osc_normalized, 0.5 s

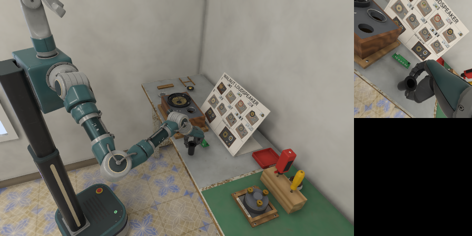R 464 -439 88, -1 1 -100, 98 -22 -1, 40, tips 15 17 124, 24 72 125, 6 72 125, -10 41 59, -21 40 53. Base. Camera -180 -970 898, 55 56 -62, 73 -68 3

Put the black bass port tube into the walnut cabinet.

[0.092, 0.162, 0.552, 0.000, 0.000, 0.000, 0.46, 0.000, 0.000, 0.000, 0.000, 0.000, 0.000, 0.000, 0.000, 0.000, -0.003, 0.004, -0.007, 0.000, 0.000, 0.000, 0.000, 0.000, 0.000]
